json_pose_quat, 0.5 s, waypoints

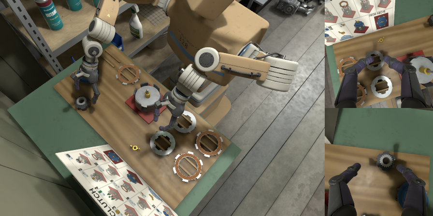R 619 -167 102, 47 6 -88, 12 -99 0, 88, tips 0 -53 146, 0 52 147. L 506 177 191, 49 -10 -86, -21 -98 -1, 22, tips 0 20 146, 0 -19 147. Base. Camera 731 404 970, -32 -30 -90, -72 70 2
{"right": {"position": [0.619, -0.167, 0.102], "rotation": [0.016, -0.968, -0.059, -0.244], "gripper": 0.088, "thumb": [0.000, -0.053, 0.146], "index": [0.000, 0.052, 0.147]}, "left": {"position": [0.506, 0.177, 0.191], "rotation": [0.025, 0.960, -0.104, 0.259], "gripper": 0.022, "thumb": [0.000, 0.020, 0.146], "index": [0.000, -0.019, 0.147]}, "base": [0.000, 0.000, 0.000]}

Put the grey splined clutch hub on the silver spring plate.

{"right": {"position": [0.646, -0.191, 0.077], "rotation": [0.009, -0.970, -0.036, -0.240]}, "left": {"position": [0.506, 0.178, 0.190]}, "base": [0.000, -0.001, -0.001]}
